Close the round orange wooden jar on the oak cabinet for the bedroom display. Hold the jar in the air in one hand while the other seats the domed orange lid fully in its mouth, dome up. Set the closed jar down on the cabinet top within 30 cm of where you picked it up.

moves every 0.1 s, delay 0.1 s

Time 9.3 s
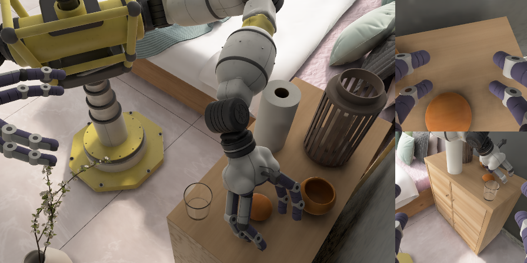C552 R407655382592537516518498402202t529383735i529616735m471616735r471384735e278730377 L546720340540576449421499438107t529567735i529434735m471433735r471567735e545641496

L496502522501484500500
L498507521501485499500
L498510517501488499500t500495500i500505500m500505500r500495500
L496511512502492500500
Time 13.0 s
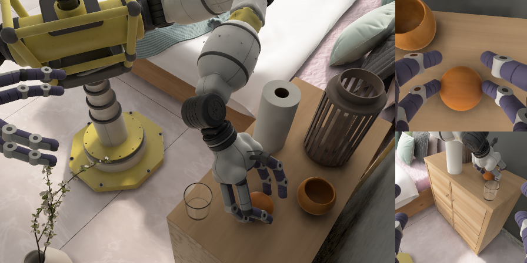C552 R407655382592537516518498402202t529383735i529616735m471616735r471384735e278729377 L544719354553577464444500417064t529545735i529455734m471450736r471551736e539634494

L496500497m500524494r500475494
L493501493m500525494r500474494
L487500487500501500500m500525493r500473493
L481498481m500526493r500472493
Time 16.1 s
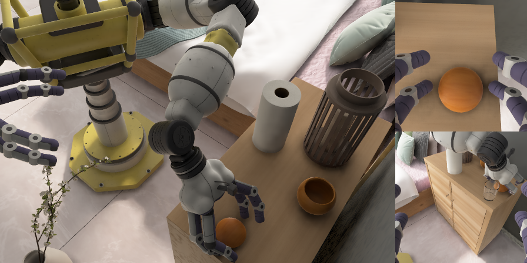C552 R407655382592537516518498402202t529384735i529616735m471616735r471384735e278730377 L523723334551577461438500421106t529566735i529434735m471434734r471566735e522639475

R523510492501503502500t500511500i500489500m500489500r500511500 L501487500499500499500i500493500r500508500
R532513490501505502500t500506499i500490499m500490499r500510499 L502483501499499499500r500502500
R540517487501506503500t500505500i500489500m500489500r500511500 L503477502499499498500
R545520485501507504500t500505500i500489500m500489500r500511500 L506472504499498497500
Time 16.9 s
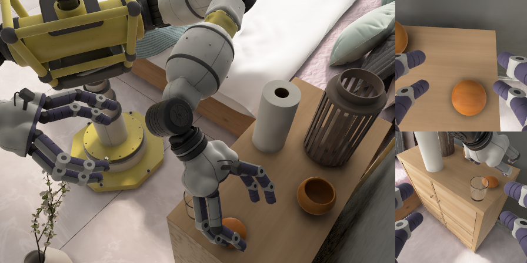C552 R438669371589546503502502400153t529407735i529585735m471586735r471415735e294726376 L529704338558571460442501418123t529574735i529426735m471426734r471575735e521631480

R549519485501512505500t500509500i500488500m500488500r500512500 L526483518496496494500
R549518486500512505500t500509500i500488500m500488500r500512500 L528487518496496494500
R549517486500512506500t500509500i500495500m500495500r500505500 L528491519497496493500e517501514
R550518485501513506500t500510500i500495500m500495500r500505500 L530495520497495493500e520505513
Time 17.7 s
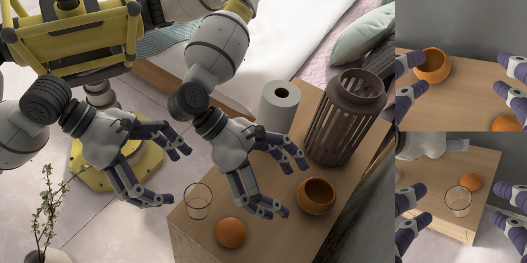C552 R480686356574563479469506405112t529431735i529568735m471567735r471432735e326711378 L554695354575554460453501412123t529574735i529426735m471426734r471574735e534628494

R547521483500514506500t500507499i500490499m500491499r500510499 L531509518497496493500e523519509
R546522483500514507500t500502500i500504500m500504500r500496500 L530510518497496494500e522520508
R545525480500514506500 L530512516497496494500
R543526480500513506500 L526512513497496494500
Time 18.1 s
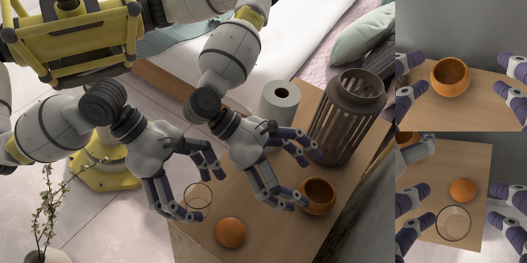C552 R500696348562572469451504413102t529435734i529563734m471563734r471437734e347701385 L568698362581545463458500409123t529574735i529426735m471426734r471574735e544636499

R537526481499511504500 L520511510498497495500
R529522484498509502500t500499500 L516510507499497496500e509513501
R519517487498506501500 L510507504e511516501
R512512492498503500500 L507507502500499499500e509514500
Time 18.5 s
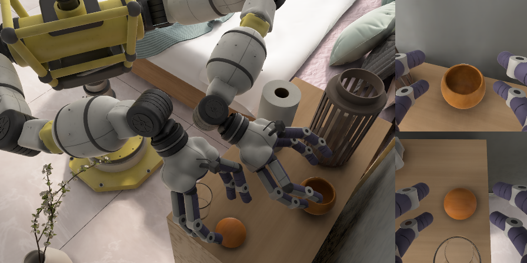C552 R514707339551577462439501421108t529433735i529567734m471567734r471433734e366693397 L576702366585538465462500408123t529574735i529426735m471426734r471574735e549640501

R505505496498502499500 L504502501e505508500
Le501503499
hold
hold
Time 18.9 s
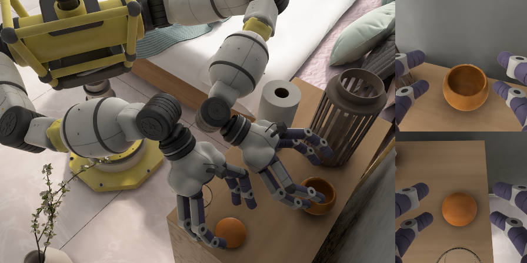C552 R516709338550577460437500422109t529433735i529567734m471567734r471433734e370692399 L578704366586538465462500407123t529574735i529426735m471426734r471574735e551644501

R502505499
R505510498 L500500500
R508518496
R511523495
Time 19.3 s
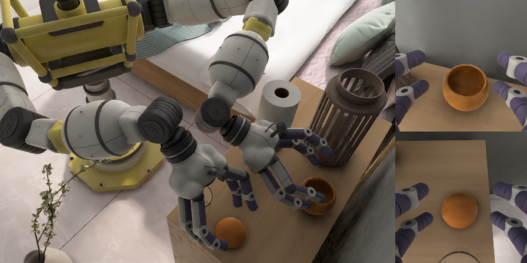C552 R517712337550577460437500422109t529433735i529567734m471567734r471433734e370694399 L578704366586538465462500407123t529574735i529426735m471426734r471574735e551644501

R511523494e509513507 L500500500
R510521495t500505500i500495500m500495500r500505500e508512506
R507515496
R505511497t500501500i500498500m500498500r500502500
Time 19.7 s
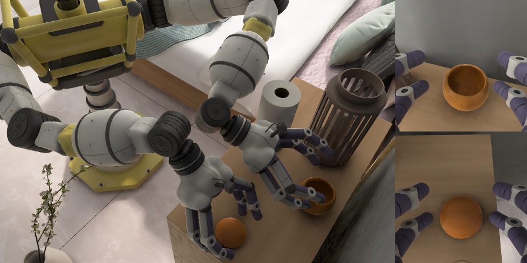C552 R522722335550577460437500422104t529435735i529565734m471565734r471435734e374697402 L578704366586538465462500407123t529574735i529426735m471426734r471574735e551644501

R503505500t500506499i500490499m500490499r500510499
Rt500513498i500481498m500481498r500519498
Rt500516498i500478498m500477498r500522498
R500503499t500496501i500507501m500505501r500495501
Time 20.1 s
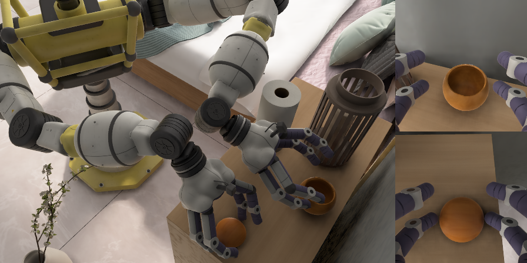C552 R523723334550577460437500422080t529445733i529551733m471553733r471447733e375698403 L578704366586538465462500407123t529574735i529426735m471426734r471574735e551644501

R500503499m500512502r500488502
Ri500516502m500515502r500486502
Rm500513501r500488501
Rt500507500i500493500m500497501r500503501
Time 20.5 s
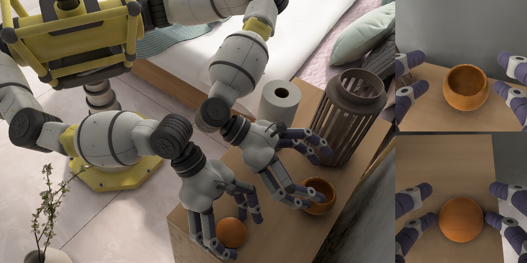C552 R522723334550576460437500422097t529439735i529561735m471561734r471439734e375698403 L578704366586538465462500407123t529574735i529426735m471426734r471574735e551644501

Rt500512500i500488500m500489500r500511500
Rt500512500i500488500
Rt500505500i500489500m500488500r500512500
Rt500505500i500495500m500489500r500511500
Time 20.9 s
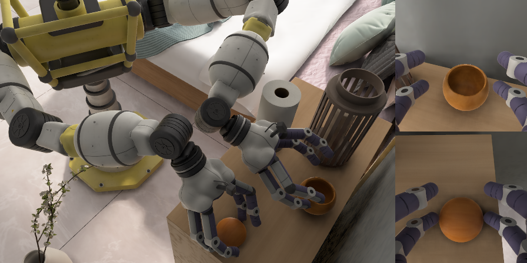C552 R522723334550576460437500422075t529450735i529550735m471555735r471445735e375698403 L578704366586538465462500407123t529574735i529426735m471426734r471574735e551644501

Rt500504500i500496500m500495500r500505500
Rt500503499i500497499m500496499r500504499
Rt500509498i500486497m500485497r500515497
Rt500516496i500475493m500473494r500527494
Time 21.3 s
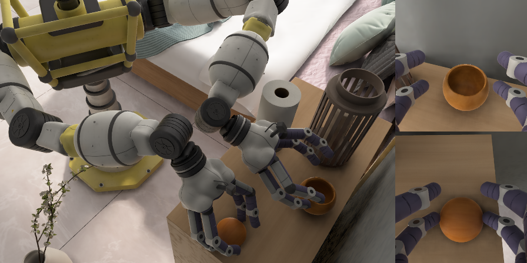C552 R523723334550576460437500422065t529454734i529545734m471552735r471448735e375698403 L578704366586538465462500407123t529574735i529426735m471426734r471574735e551644501

Rt500520494i500470491m500466491r500534491
Rt500493502i500511503m500494501r500507501
Rt500486504m500493500r500507500
Rm500492500r500508500
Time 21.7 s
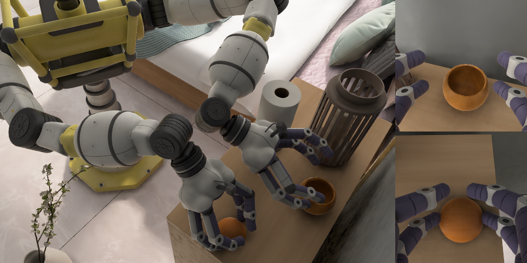C552 R522723334550576460437500422040t529464732i529529731m471551735r471449735e375698403 L578704366586538465462500407123t529574735i529426735m471426734r471574735e551644501

Rm500490500r500510500
Rm500489499r500511499
Rm500488499r500513499
Rm500487499r500514498
R501502499m500486498r500515498
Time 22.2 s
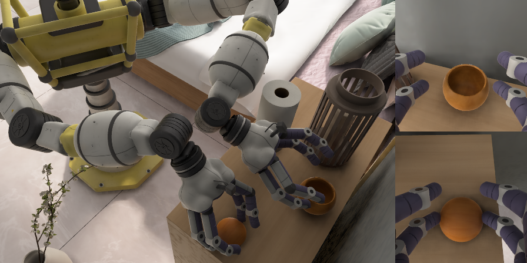C552 R522723334550577460437500422064t529455735i529545735m471551735r471449736e375698403 L578704366586538465462500407123t529574735i529426735m471426734r471574735e551644501

R501497499m500485498r500516498
R501491500m500484497r500517497
R500484500m500482497r500518497
R499485500m500481497r500519496
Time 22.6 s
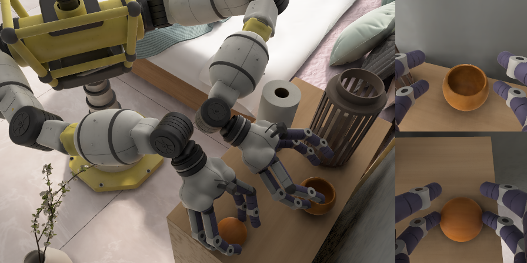C552 R523719334550576460437500422064t529455735i529545735m471551736r471449736e376695404 L578703366586538465462500407123t529574735i529426735m471426734r471574735e551644501

R499489500m500480496r500520496
R500496500m500479496r500521495
Rr500522495
Rm500477495r500523494
